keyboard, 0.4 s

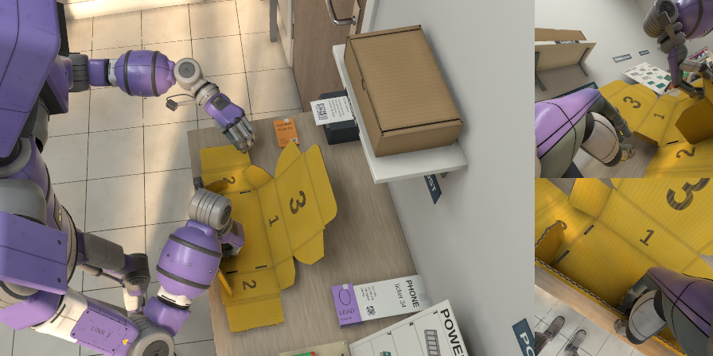R -148 1183 470, -52 85 -10, 83 53 16, 6, tips 16 39 122, 21 59 124, 4 60 124, -13 59 121. L -83 1129 708, 42 79 -44, -56 61 56, 11, tips 15 -34 124, 21 -60 125, 4 -60 125, -12 -60 122. Base. Camera 1214, -1 88 48, 100 2 0

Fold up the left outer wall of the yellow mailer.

R> a5 f15 w1 i1 l3 z5 thumb 0 -4 1 index 0 2 1 middle 0 1 0 ring 0 1 1 L> d27 f8 w2 k4 e3 l5 x2 thumb 0 -4 -1 index 0 2 -1 middle 0 1 0
